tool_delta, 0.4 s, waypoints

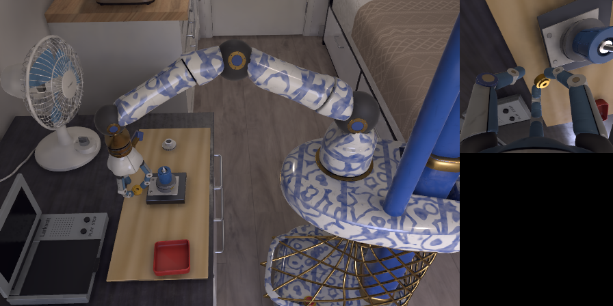R -277 844 760, 4 100 6, 68 2 -73, 34, tips 0 -30 147, 21 11 148, -19 11 148. Base. Camera 911, -1 69 73, 100 1 0

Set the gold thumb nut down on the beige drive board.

R479542499552496501485t500500500i491499497m509500497 B500500500
